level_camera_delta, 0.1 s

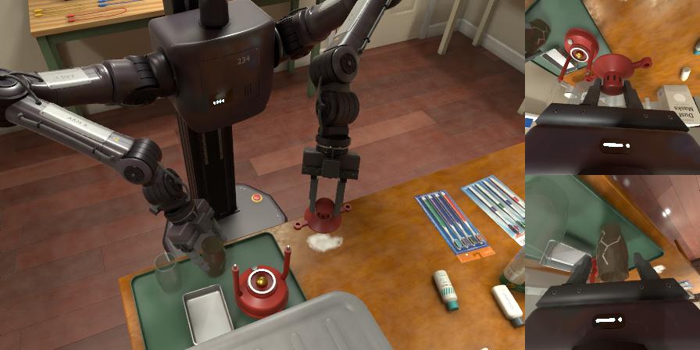R -110 839 552, 46 87 -19, 39 0 92, 78. L 135 679 556, -7 87 -49, 99 0 -14, 40. Base. Camera 915, 1 72 69, 100 -1 0

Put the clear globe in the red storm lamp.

R499473499500500500500 L500500500500500500487 B500500500
